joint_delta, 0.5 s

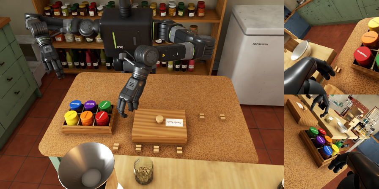R joints 45 97 -17 131 102 -52 7, 400 -283 993, 17 12 -98, 81 55 21, 63, tips 15 8 125, 24 85 126, 7 86 126, -10 40 66, -22 39 60. L joints 108 33 -84 86 82 -68 26, 608 90 984, 0 0 -100, -87 50 0, 53, tips 15 -13 124, 24 -82 126, 6 -81 125, -10 -40 66, -21 -39 59. Torso joints 191. Base. Camera 1209 225 1590, -75 -10 -66, -11 99 -3

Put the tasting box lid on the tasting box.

R501500501500501499500500t500500500i500500500m500500500r500500500l501500500 L500602494531513502475492t500496499i500503499m500502500r500500499l499500500 B500500500
